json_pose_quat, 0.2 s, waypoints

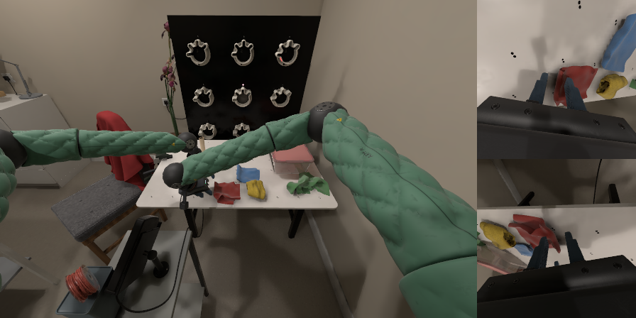R 665 170 58, 39 -31 -86, -4 93 -36, 32. L 774 175 57, -2 -36 -93, 4 -93 36, 32. Base. Head 2 36. Camera 153 9 635, 80 3 -60, 4 -100 0
{"right": {"position": [0.665, 0.170, 0.058], "rotation": [0.194, -0.058, 0.964, -0.173], "gripper": 0.032}, "left": {"position": [0.774, 0.175, 0.057], "rotation": [0.185, 0.982, 0.018, -0.015], "gripper": 0.032}, "base": [0.000, 0.000, 0.000], "head": [0.035, 0.630]}

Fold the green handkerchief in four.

{"right": {"position": [0.653, 0.185, 0.092], "rotation": [0.195, -0.046, 0.973, -0.115]}, "left": {"position": [0.784, 0.190, 0.092], "rotation": [0.127, 0.992, 0.020, -0.020]}, "head": [0.022, 0.614]}
